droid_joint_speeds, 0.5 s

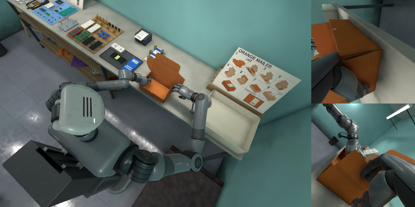R joints 35 47 -24 88 111 -65 -73, 610 -125 905, 20 46 -86, -2 88 47, 52, tips 16 13 124, 27 81 125, 6 83 125, -16 81 121. L joints 14 46 -37 113 31 -36 -56, 611 148 835, 82 12 -57, -7 99 12, 5, tips 17 -37 123, 24 -58 124, 6 -58 123, -13 -56 121. Torso joints 616. Base. Camera 55 -236 1775, 41 19 -89, 59 -80 10

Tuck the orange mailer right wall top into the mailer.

[-0.05, -0.25, -0.04, -0.13, 0.08, 0.15, -0.19, 0.46, 0.002, 0.003, 0.000, 0.000, -0.001, 0.000, 0.000, 0.005, 0.000, -0.001, 0.001, 0.000, 0.00, 0.00, 0.00, 0.00, 0.00, 0.00, 0.00, 1.00, 0.000, 0.000, 0.000, 0.000, 0.000, 0.000, 0.000, -0.003, 0.001, 0.000, 0.000, 0.000, 0.000, 0.000, 0.000, 0.000]
